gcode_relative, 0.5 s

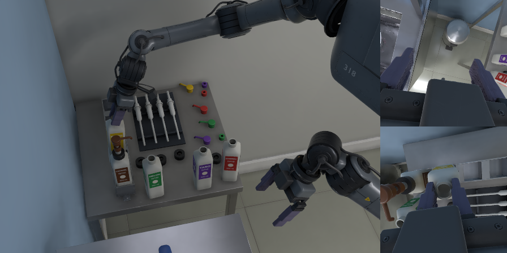R 474 -589 1027, 37 -7 -93, -35 -93 -7, 27. L 349 -3 1185, 47 -15 -87, -30 -96 0, 94. Base. Camera 864 371 2243, -36 -51 -78, -81 58 0

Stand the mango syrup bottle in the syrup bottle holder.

T1 G91 G1 X-11.3 Y-3.1 Z-8.6 A0.0 B0.0 C0.5 S0.0
